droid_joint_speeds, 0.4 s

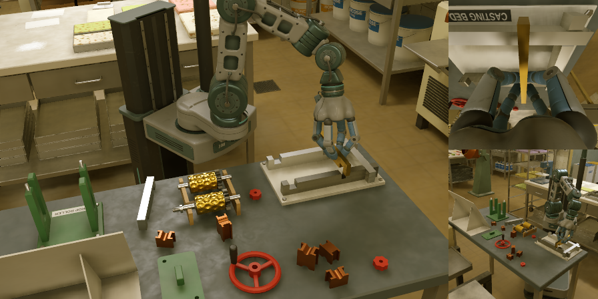R joints 9 -49 -1 129 25 44 9, 525 78 81, 27 -18 -95, 95 23 22, 15, tips 0 -16 156, 18 0 156, 0 18 156, -16 0 156. Torso joints 577. Base. Camera 1043 -877 817, -58 59 -56, 73 68 -5

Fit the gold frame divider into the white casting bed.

[0.01, 0.01, 0.08, 0.06, -0.06, -0.13, 0.06, 1.00, 0.000, -0.002, 0.002, -0.001, 0.000, -0.003, 0.000, 0.000, 0.000, -0.002, 0.000, 0.002, 0.000, 0.000, 0.000, 0.000]
